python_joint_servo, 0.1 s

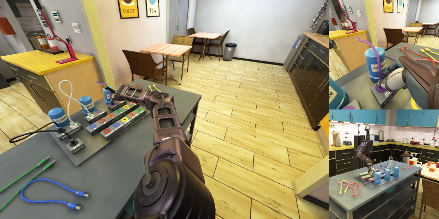R joints 51 76 -56 54 56 -31 94, 515 -678 70, 69 6 -72, 9 -100 0, 0, tips 13 32 104, 14 47 106, 6 36 59, -8 33 53, -18 33 47. Torso joints 631. Base. Head -78 37. Camera 68 -88 506, 16 -78 -60, -98 -20 0
arm.servo_j([0.886, 1.333, -0.985, 0.943, 0.981, -0.536, 1.646])
arm.gripper.move(0.000)
arm.move_thumb(0.013, 0.032, 0.104)
arm.move_index(0.014, 0.047, 0.106)
arm.move_middle(0.006, 0.036, 0.059)
arm.move_ring(-0.008, 0.033, 0.053)
arm.move_little(-0.018, 0.033, 0.047)
torso.move(0.631)
base.move(0.000, 0.000, 0.000)
head.move(-1.365, 0.647)

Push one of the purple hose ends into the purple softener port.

arm.servo_j([0.874, 1.324, -0.987, 0.931, 0.976, -0.521, 1.654])
arm.move_thumb(0.015, 0.056, 0.094)
arm.move_index(0.018, 0.023, 0.094)
arm.move_middle(0.006, 0.036, 0.056)
arm.move_ring(-0.008, 0.033, 0.051)
arm.move_little(-0.017, 0.034, 0.046)
